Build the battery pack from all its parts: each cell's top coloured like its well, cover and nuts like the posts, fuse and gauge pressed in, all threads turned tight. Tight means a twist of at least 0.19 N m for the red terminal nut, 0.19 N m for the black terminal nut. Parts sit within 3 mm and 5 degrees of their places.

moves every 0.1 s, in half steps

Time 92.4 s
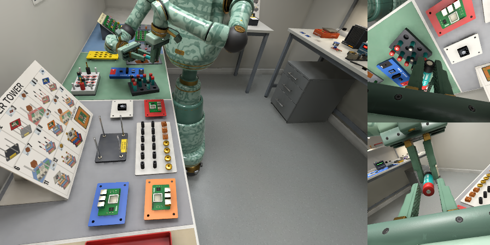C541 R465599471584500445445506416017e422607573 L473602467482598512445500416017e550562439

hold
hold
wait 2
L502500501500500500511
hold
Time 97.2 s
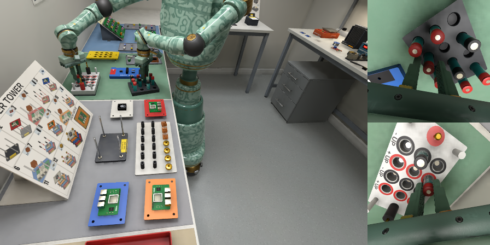C541 R370644489499600500442499419017e397572554 L456646507500600500462500408026e516581468

hold
R500500500
hold
R500492500 L500494500
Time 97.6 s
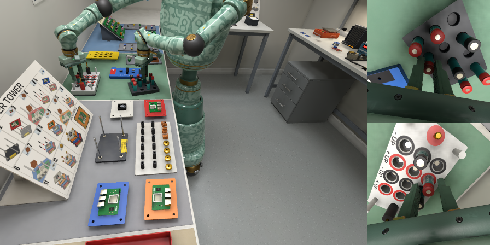C541 R370644489499600500442499419032e397572554 L456646507500600500462500408017e516581468

R500464500 L499464502
R504434499498500499500 L500428500
R530418498491500488500 L501402496501500503500
R561422494483500475500 L505396493506500508500
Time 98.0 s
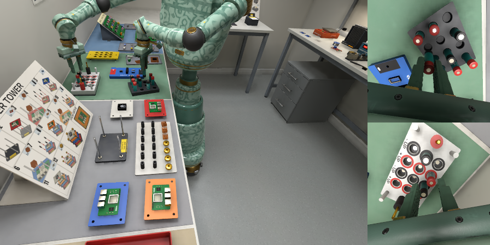C541 R374631488504600495442499419032e394567558 L456630507498600501462500408017e514573464

R591440490477500462500 L510414478517500525500
R610456488472500452500 L514438460528500540500
R620462485469500449500e504536548 L518460449536500549500e638566441
R620462485469500449500 L519470447536500553500
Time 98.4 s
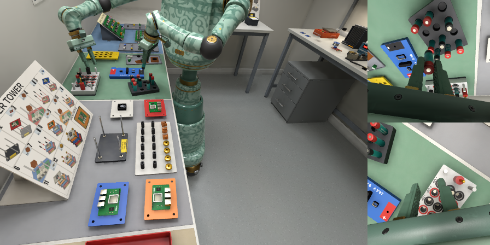C541 R397622486535590476442501419032e393569569 L458618499469593521461508408017e532575451

R619462489468500448500 L518474449534500553500
R616460490468500448500 L518474449534500553500
R614458490468500448500 L519472447534500553500
R617458488468500448500 L521470446534500554500
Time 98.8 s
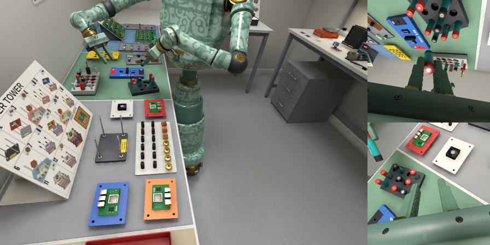C541 R421613483564565458443503418032e396578577 L462612488439568541456514411017e561589450

R617456488468500448500 L523468447534498554500
R614456490468500448500 L524468445536498555500
R610456488468500446500e557576512 L523466442536498555500
R605458484469500449500e567580503 L523464440534498554500
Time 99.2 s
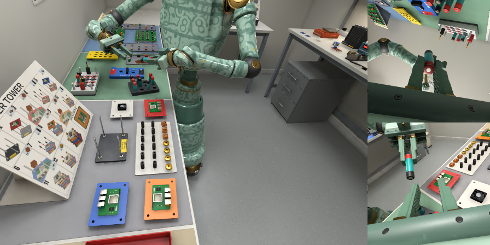C541 R444604481581527448445505417032e405592582 L467605477420529553450518415017e580596458

R595466478471500451500 L524466445531498549500
R577476474474500459500 L523472453527498544500
R545488480485502476500 L513484469518498528500
hold
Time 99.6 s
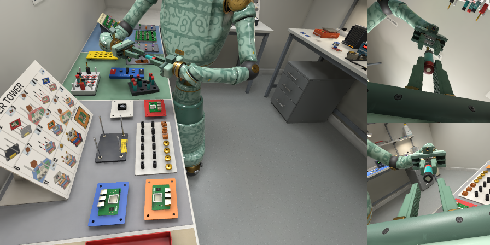C541 R457600477584501446446506416032e417604579 L471600468416500554447518417017e583604466

R500498500499500497500
R499500502
L502500501
R504500499
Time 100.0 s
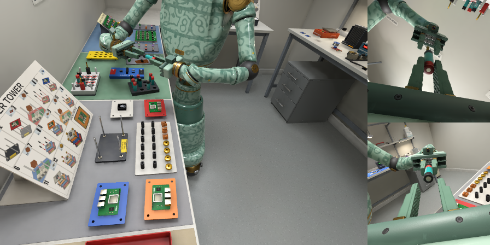C541 R457600477584500446446506416032e417604579 L471600468416500554447518417017e583604467

R516496491
R528492480501502503500
R537492473
R538496475
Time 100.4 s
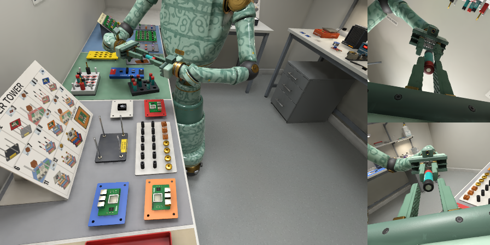C541 R463599472584501445445506416032e419605575 L471600468416500554447518417017e583604467

R524500485
hold
hold
hold
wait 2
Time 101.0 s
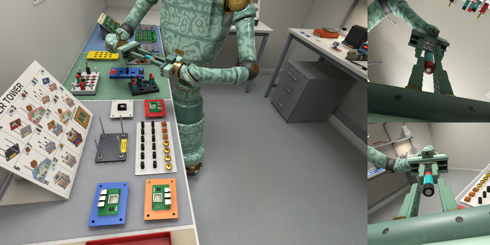C541 R465599471584501445445506417032e420606573 L471600468416500554447518417017e583604467

R499498502
hold
R499500502
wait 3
R500498500500500500477
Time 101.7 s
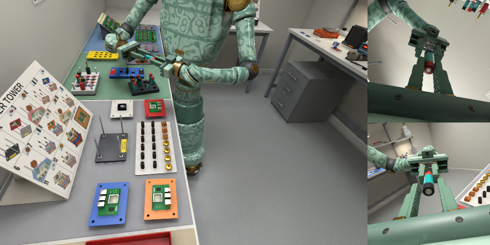C541 R465599471584501445445506417027e420606574 L471600468416500554447518417017e583604467

hold
hold
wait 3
L499500502500500500511
hold
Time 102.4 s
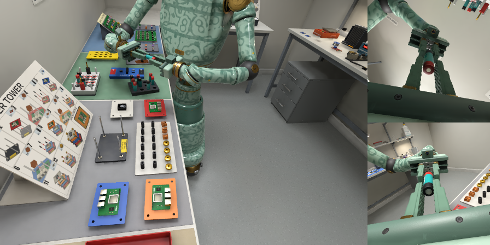C541 R465599471584501445445506417017e420606574 L471600468416500554447518417028e583604467

hold
hold
R486500510 L518498492498500499500
R456502527503500503500 L550498473496500494500
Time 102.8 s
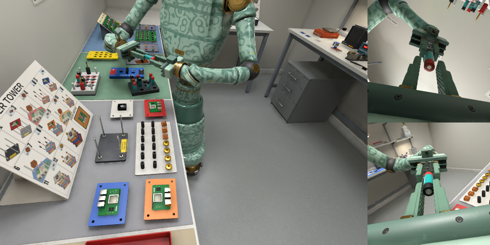C541 R463599473584501445445506417017e419606574 L473600467416501554447518417028e584604467

R430508537509500516500 L581498463489500483500
R414516533520498533500 L601498468479500465500
R403522529529498544500 L613498470470500453500
R397526527531500549500 L615498469466500447500
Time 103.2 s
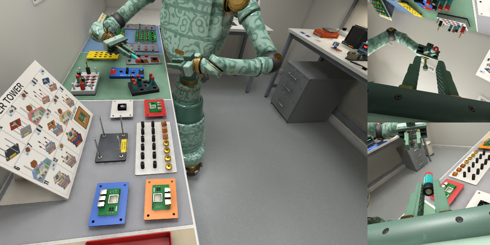C541 R444603479580530448444506417017e407594580 L495600460420531551452517414028e602589460

R395526526531500549500 L617498469466502447500
R394524528533498550500 L620498468466502447500
R396522529533498550500 L622496467466500447500
R394522530531500551500 L622494467466500446500
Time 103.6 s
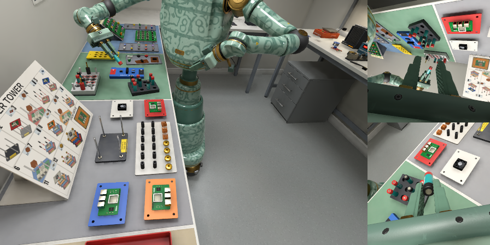C541 R422608485562567460443504418017e396578580 L519599453439570538458513410028e618565458

R393522532531500551500 L624494468466500446500
R393522532533498550500 L625492466466502446500
R392520529533498550500 L625490464466502446500
R390518529531500549500 L628488463466500446500
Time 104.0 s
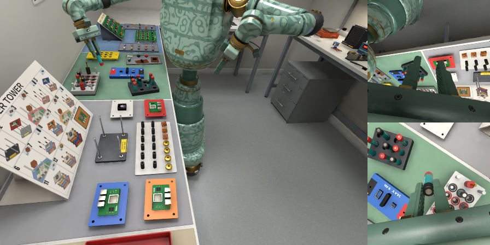C541 R399613492534592479442502419017e391566576 L545597446471594518461506408028e627548462

R391520531531500549500 L620488466469500451500
R395526533531498549500 L611490469472500454500
R415542525526498541500 L580492478479500465500
R446560515516498527500 L541496487
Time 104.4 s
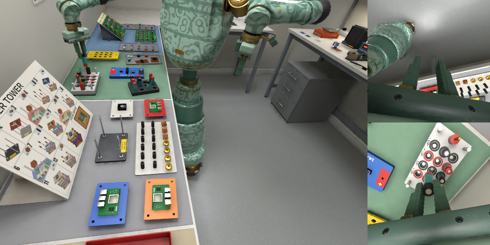C541 R378620498504600498441500419017e390560571 L564595440498600501462500407028e631537468

R475558506508498513500
R493532502 L502500501499500497500
R502508501
hold
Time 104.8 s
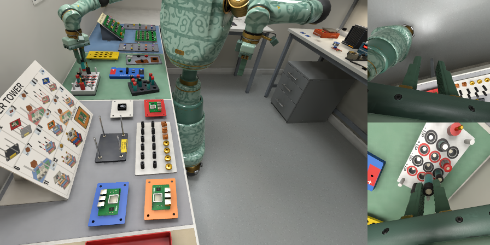C541 R377626498500600500442500419017e391563569 L565595440500600500462500407028e632537468

hold
hold
R502532501e507524498
R502562501498500499500
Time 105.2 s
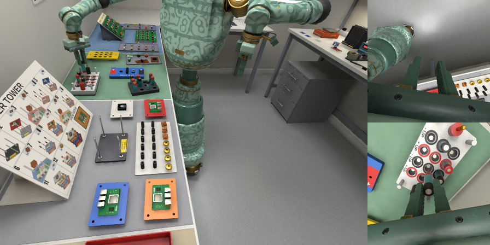C541 R377630498500600500442500419017e391564569 L565595440500600500462500407028e632537468

R502570501
R500560500
R502550501
R502542501
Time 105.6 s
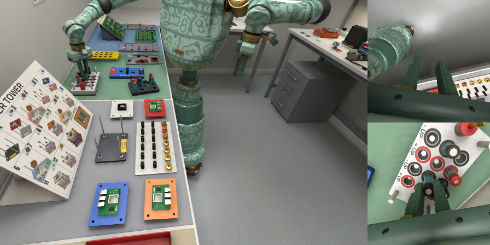C541 R377642498501600499442500419017e393571568 L565595440500600500462500407028e632537468

R500524500
hold
hold
hold
R500502500500500500511
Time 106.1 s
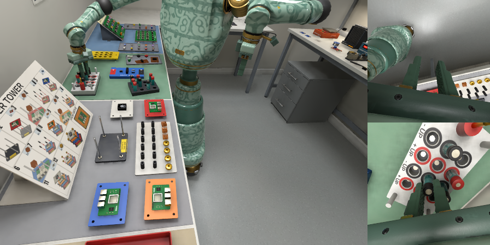C541 R377644498500600499442499419017e394572567 L565595440500600500462500407028e632537468

hold
R500494500
R502466501
R504438499
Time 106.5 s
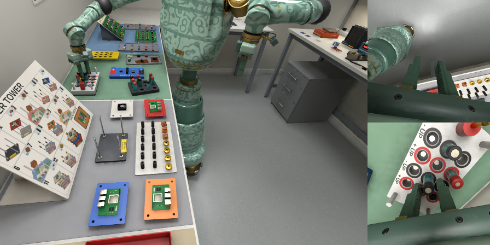C541 R377642498500600499442499419028e394571567 L565595440500600500462500407028e632537468

R522426497500498500500
R546430495500494500500
R572456494500492500500
R592486492502490501500
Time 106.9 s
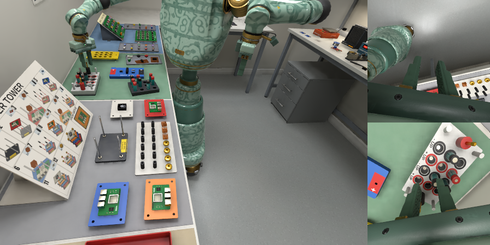C541 R386629497500600498445499417028e391566570 L565595440500600500462500407028e632537468

R601504489503490499500
R604508488501490498500
R601510489501490498500
R601508491500490500500e514524471
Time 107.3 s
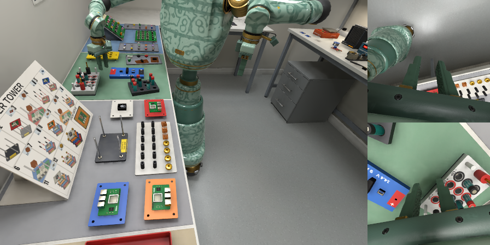C541 R407630495500600499451499413028e393569566 L565595440500600500462500407028e632537468

R601508489500490500500e517526466
R601508489500490500500e519524460
R601510489501490498500
R597512490501490498500e521510448
